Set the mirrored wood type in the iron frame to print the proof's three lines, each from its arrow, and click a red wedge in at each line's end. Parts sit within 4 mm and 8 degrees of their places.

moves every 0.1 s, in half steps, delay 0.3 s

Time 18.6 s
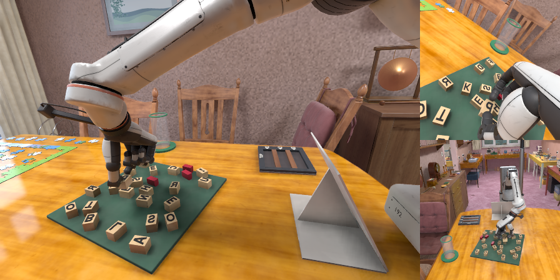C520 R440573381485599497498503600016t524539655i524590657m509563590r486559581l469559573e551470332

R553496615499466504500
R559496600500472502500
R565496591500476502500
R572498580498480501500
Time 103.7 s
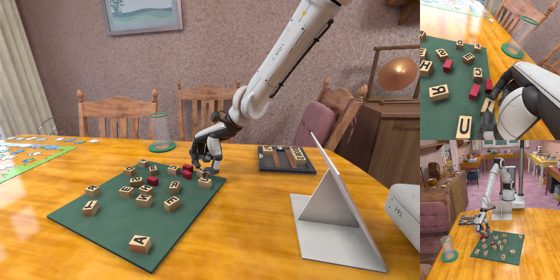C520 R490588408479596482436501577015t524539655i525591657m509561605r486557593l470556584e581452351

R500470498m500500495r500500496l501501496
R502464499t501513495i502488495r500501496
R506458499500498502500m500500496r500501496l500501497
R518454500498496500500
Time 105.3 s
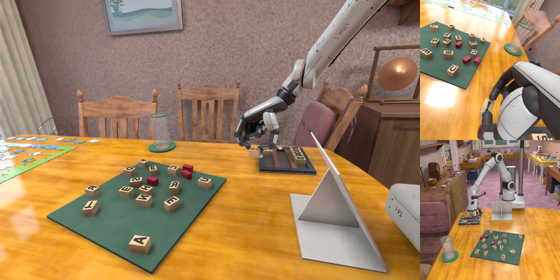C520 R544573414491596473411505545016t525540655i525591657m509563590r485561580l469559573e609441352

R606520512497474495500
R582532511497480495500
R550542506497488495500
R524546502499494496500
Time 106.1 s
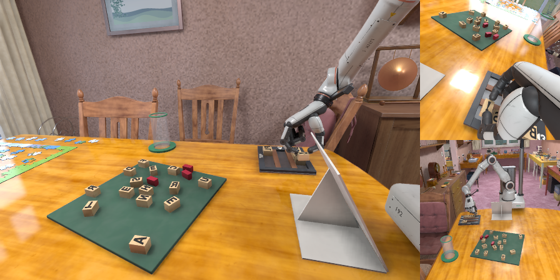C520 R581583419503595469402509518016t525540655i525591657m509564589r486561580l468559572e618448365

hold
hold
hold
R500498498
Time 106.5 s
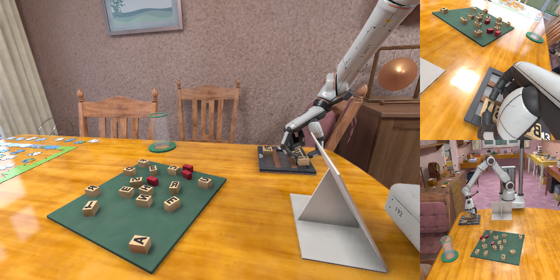C520 R581585419504595470402509517016t525540655i525591657m509564589r486561580l468559572e618449366

hold
R499498498
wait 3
R500502500
R500504502
R501506506502502499500
R499506506
R498504501
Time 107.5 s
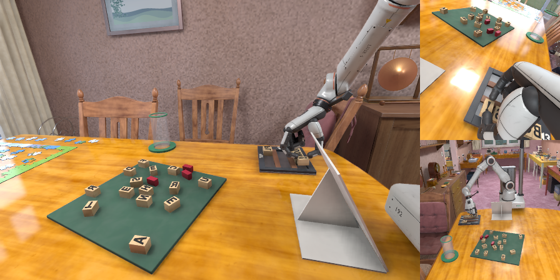C520 R581586419504595470402509517016t525540655i525591657m509564589r486561580l468559572e618449367

R496504499500500502500
R500504498501500506500
R504506499504500511500
R506506499504500511500
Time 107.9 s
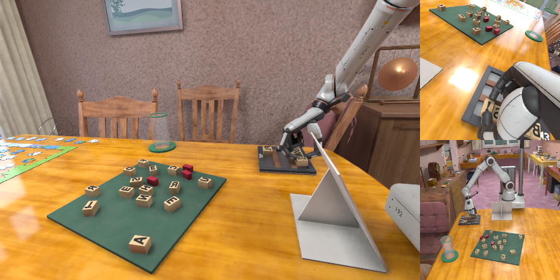C520 R581587421504595470402510518016t525540655i525591657m509564589r486561580l468559572e618450368

R504506499502500509500
R501504502
R501502502500500502500
R502500500
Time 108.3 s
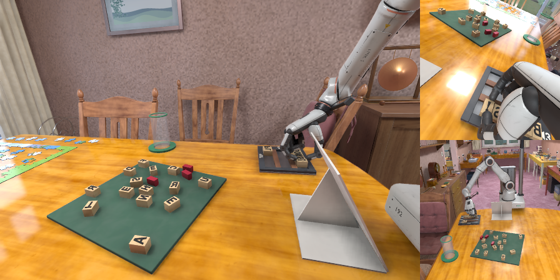C520 R581589421497596472402502518016t525540655i525590657m509564589r486561580l468559572e620451369

R500502498
hold
hold
Rt501515494i502487494
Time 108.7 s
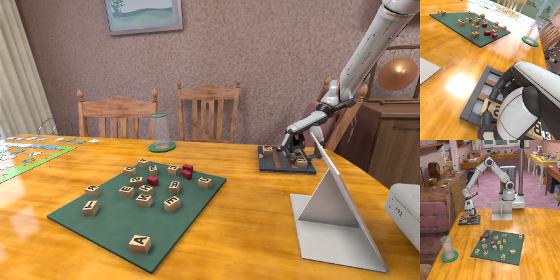C520 R582589421496596472402501518016t525540655i525590657m509564589r486561580l468559572e620452370

R500498498t501506498i501494498
Rt500499500i500501500
hold
Rt500498500i500502500
R500496498t500497500i500503500
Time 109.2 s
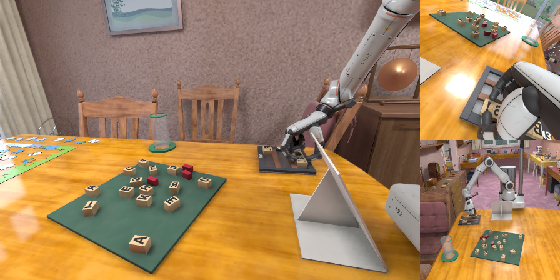C520 R582589421496596472402501518016t525540655i525590657m509564589r486561580l468559572e620452370

R499486498t499495500i499506500m500499502r500499501l500499501
R497474497t499498500m500499507r500497504l501498505
R482462490502496500500i499502500m500497511r501495506
R463456481502490500500i500500499m500498511r500498509l502498508
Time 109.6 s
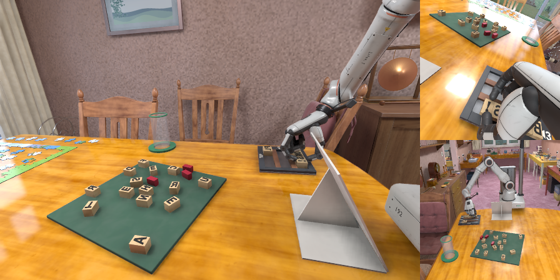C520 R582589421496596472402501518020t525537655i525593657m509564589r486561580l468559572e620451370

R434462468502482499500t500501499m500499508l501500505
R408474456502476499500r500499504l500500504
R390486445502470500500m500501502r500500503l500500502
R380492441501468502500r500500503l500500502
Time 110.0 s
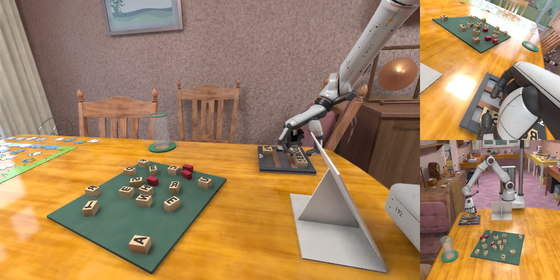C520 R574580418498596473401501511022t524536655i524596656m509561603r486557589l470556581e617447364

R375496438501468502500m500500501l501500502
R377498438503468503500r500500502l501499502
R375498438503468503500
R376496440503468505500
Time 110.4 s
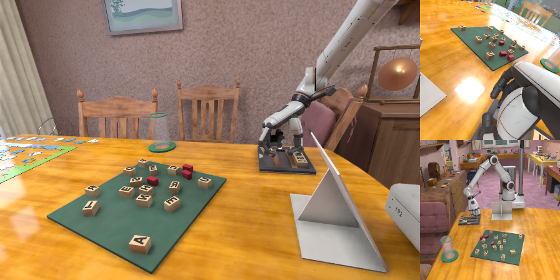C520 R549578406505597475401502488022t524536654i524597656m509562605r486557593l469556583e605447360

R377498438501468504500
R377498438501468504500
R379500439503468507500
R378498441503470507500
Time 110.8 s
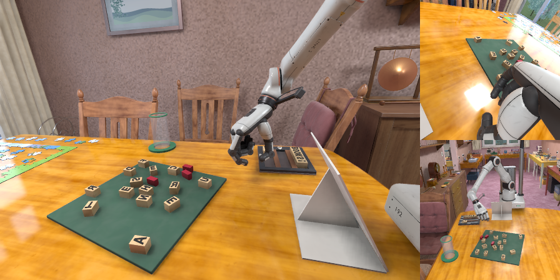C520 R523578393510597479407502463021t524536654i524597656m509562605r486557594l470555585e591450358

R378500441503470507500
R379502439501468506500
R387508441501470504500
R399516450501474504500
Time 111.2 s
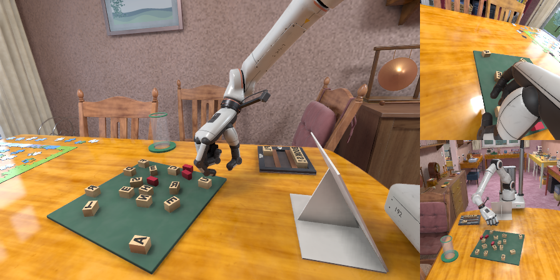C520 R500578382513598484417501445021t524536654i524597656m509562605r486557594l470555585e576458357

R425524462501482506500
R452532476501488506500
R478528489
R493520496
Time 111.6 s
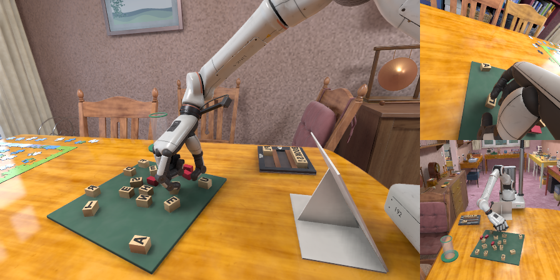C520 R476580370515598488431501428021t524536654i524597656m509562605r486557594l470555585e561470355

R500508502500500502500
R503504503
hold
hold
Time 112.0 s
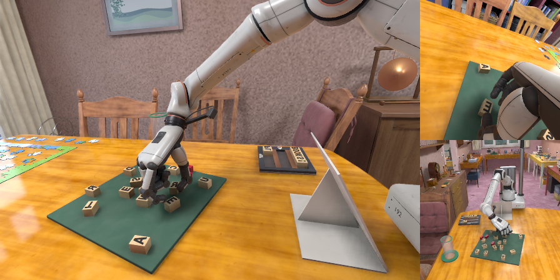C520 R471586367513598488434500425021t524536654i524597656m509562605r486557594l470555585e558474355

hold
hold
hold
R502498500
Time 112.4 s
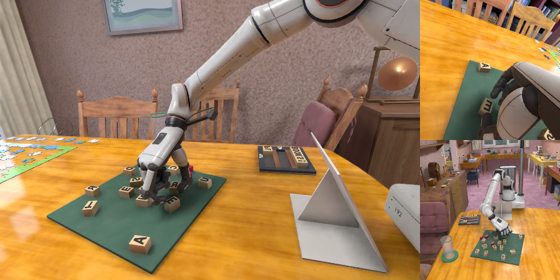C520 R471586368513598488434500425021t524536654i524597656m509562605r486557594l470555585e558474355

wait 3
R499500494
R494502488502500500500
R496506491
R501510496
R502510499
R502508499500500502500
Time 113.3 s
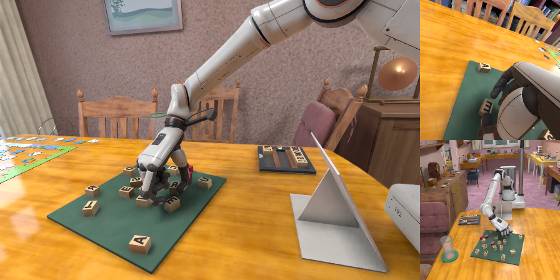C520 R470587366513599489434501425021t524536654i524597656m509562605r486557594l470555585e557475355

hold
hold
hold
Rt500503500i500498500
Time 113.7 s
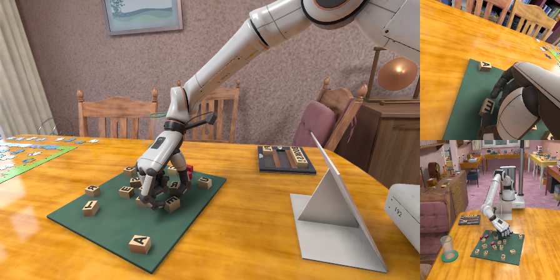C520 R471589366513599489434500425021t524536654i524597656m509562605r486557594l470555585e557475355

Rt500505500i500495500
hold
Ri500495500
Rt500499499i500498499
R500496500t500501499i501497499m500500498r500500498l500500498
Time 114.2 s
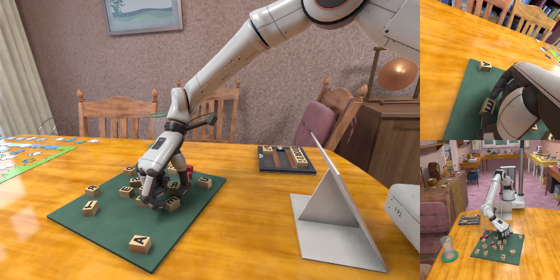C520 R471589366512599489434500425016t524540654i524594656m509562605r486557594l470555585e557475355

R502486500t500503499i500496498m500500496r500501497l500501497
R502474500i500497499r500501496l500501497
R506456501t501505499i501496499m500500497r500501497l501501497
R511446507500502500500i501495499m500500497r500501497
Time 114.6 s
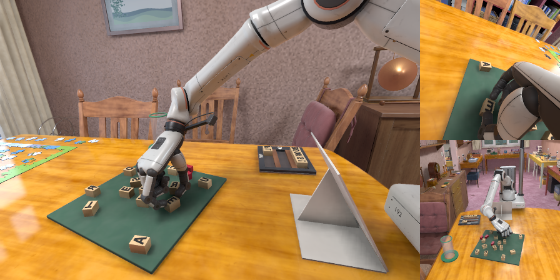C520 R471588366513599489434500425015t524540654i525591656m509562603r486557592l470556583e557475355

R528446521500508498500t501506498l500500498
R546456540500516498500t501507498i501493498m500500497r500500498l500500498
R568468559500524498500t501508497i501493497r499500498
R587482576501528496500i501492497m500501498r499500498l500500498
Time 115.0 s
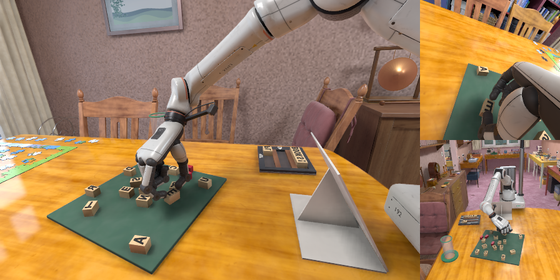C520 R472579368512599489433500426015t524540655i525591657m509562599r486558589l470557580e562469354

R596492582501532496500t500509497i501491496m500501498r500501498
R599496585501534496500
R601498585501532496500t501511496i502490496m500500498r500501498l501501499
R601498585501532496500
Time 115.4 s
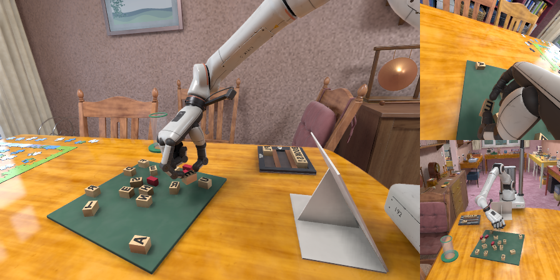C520 R490573384511599487418502442015t525540655i524591657m509563596r486558586l469557578e574459357

R599498585501532494500
R599498585501532494500t501512496i502488495m500500499r500501498l500500499
R599498587501532494500
R601498587501534494500t501514495i502487494m500501498l500501498
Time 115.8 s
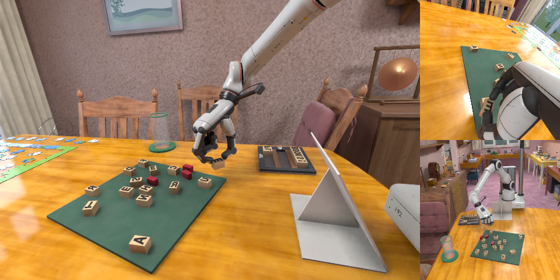C520 R511573403509598484406503465015t525540655i525591657m509563595r486559584l470558577e587454361

R601498587501534494500
R599500585501532494500t501515494i502486494m500500498r499500498
R596502582501530496500
R592508579501530496500t501516493i502485493m500500498r500501498l501500499
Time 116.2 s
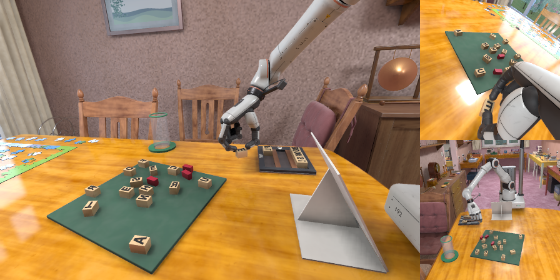C520 R530573419508598482401506487016t525540655i525591657m509563593r486560583l469558575e598452365

R577520567501526496500
R558534551501518496500t501517493m500501498r500501498l500501499
R534542529501510496500
R516544512503506497500
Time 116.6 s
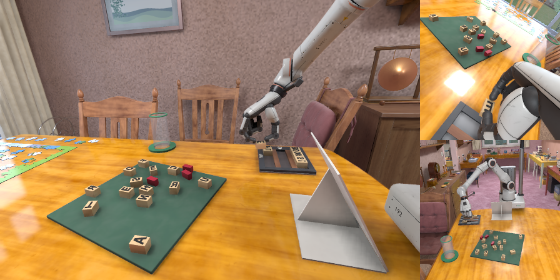C520 R550574437505598480401507510016t525540655i524591657m509563591r486560581l469559574e606454370

R503534503
R500522498
R499508498
hold
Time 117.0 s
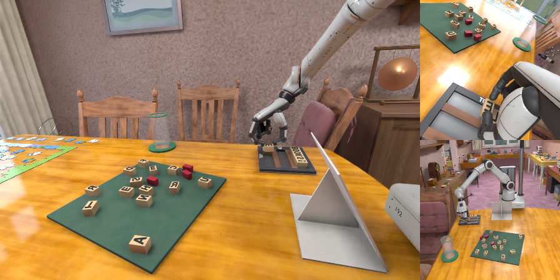C520 R557584443505598479402509518016t525540655i524591657m509564589r486561580l468560573e607458375

hold
hold
hold
hold
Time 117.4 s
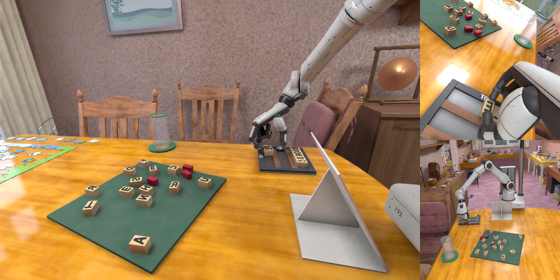C520 R557586443506598480402509518016t525540655i524591657m509564589r486561580l468560573e607458375

R499498498
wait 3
R500500498498500501500
R501504502493502503500
R503508505493504503500
R501506504496504501500
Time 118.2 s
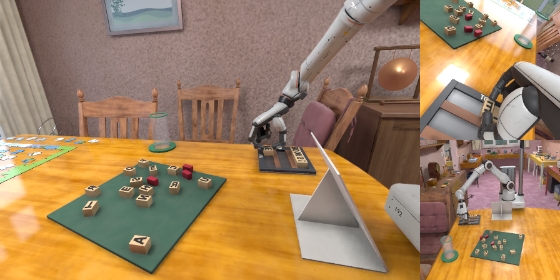C520 R556586443506598480402509518016t525540655i524591657m509564589r486561580l468560573e607459376

R498502501498502501500
R498502500499500504500
R502504499502500509500
R504506499504502511500
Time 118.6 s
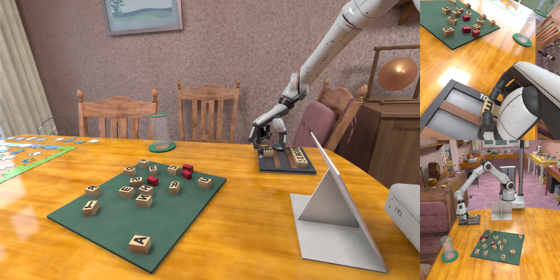C520 R556587444504597476402509519016t525540655i524591657m509564589r486561580l468560573e607461378

R504508501502502511500
R504508501502500509500
hold
hold
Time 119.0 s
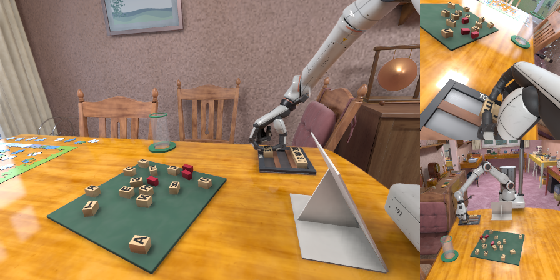C520 R557589444497597476402502520016t524540655i524591657m509564589r486561580l468560573e609462380

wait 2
Rt501511496i502490496
Rt500503499i500498499
Rt500499500i500501500
Rt500498500i500502500
Rt500497500i500503500
R500496498t499496500i499505500m500499502r500499502l500499502
R500486498t499498500m500499508r500498506
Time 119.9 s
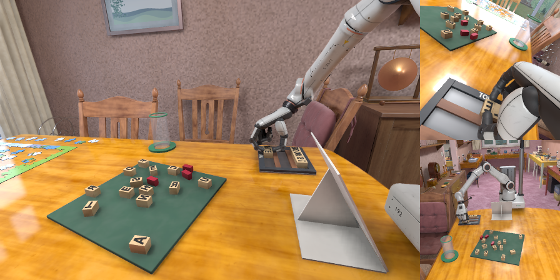C520 R557589444495597477402500520017t524539655i524592657m509564589r486561580l468560573e609462380

R497474493m500497510r500498505l501498504
R486460482m500498510r500498509l502497508
R471454465m500500508
R450462441r500499507l501499505
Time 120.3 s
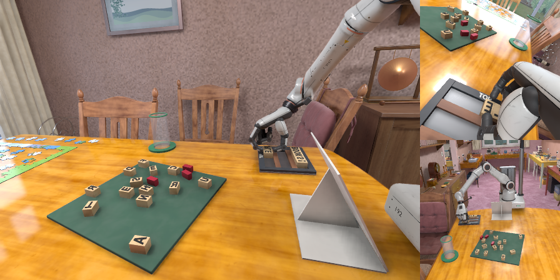C520 R557588444495597477402500520022t524536655i524596657m509563595r486559584l468559575e609461379

R433474419r500500503l500500503
R418484403500498498500r500500502
R411492397m499500501
R410496393502500500500l501500501
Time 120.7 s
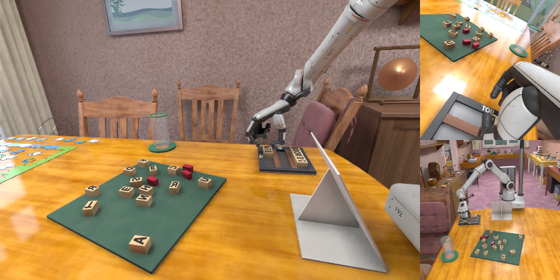C520 R546579432495597477402500520022t524536655i524597657m509562605r486557593l470556583e606453369

R410496393
R410494393501500502500
R410494393
R410496393502500500500
